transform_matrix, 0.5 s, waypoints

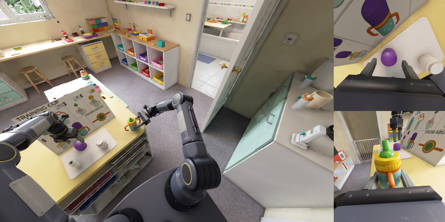R 567 -74 46, -7 98 -21, 100 7 0, 58. L 611 276 84, 0 -1 -100, -46 -89 1, 72. Base. Camera 41 -41 731, 56 -35 -75, -53 -85 0
right matrix: -0.013 0.997 -0.072 0.567 0.205 0.073 0.976 -0.074 0.979 -0.002 -0.206 0.046; gripper: 0.058
left matrix: 0.888 -0.460 0.000 0.611 -0.460 -0.888 -0.008 0.276 0.004 0.007 -1.000 0.084; gripper: 0.072
base: 0.000 0.000 0.000

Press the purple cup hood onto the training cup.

right matrix: -0.014 0.997 -0.071 0.567 0.207 0.072 0.976 -0.074 0.978 -0.001 -0.208 0.045; gripper: 0.048
left matrix: 0.888 -0.461 0.000 0.609 -0.461 -0.888 -0.008 0.276 0.004 0.007 -1.000 0.056
